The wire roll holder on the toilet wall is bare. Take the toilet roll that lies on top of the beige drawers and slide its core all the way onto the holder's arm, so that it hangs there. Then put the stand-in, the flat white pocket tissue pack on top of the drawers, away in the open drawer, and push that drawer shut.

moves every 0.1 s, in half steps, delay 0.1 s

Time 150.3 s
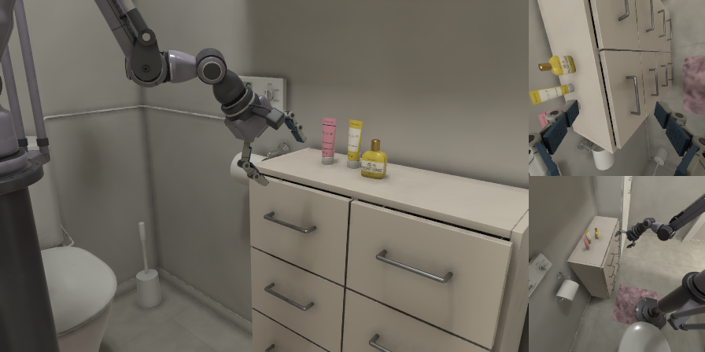C518 R509551439553579531435561455106

hold
hold
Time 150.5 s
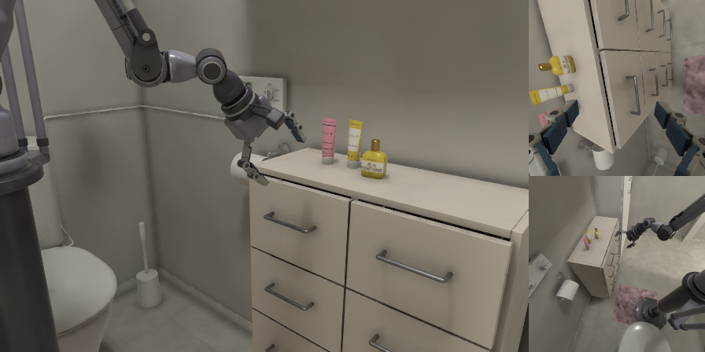C518 R509551439553579531435561455106

hold
hold
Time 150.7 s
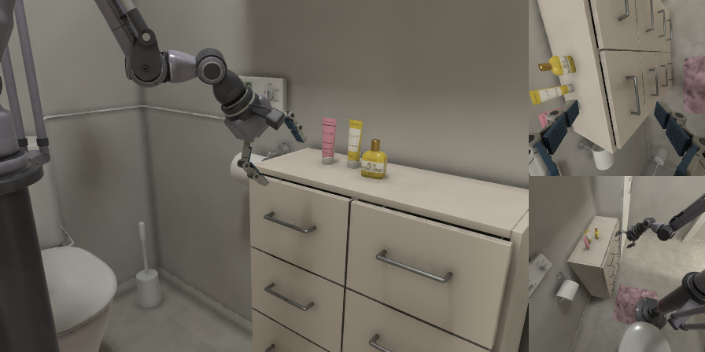C518 R509551439553579531435561455106

done
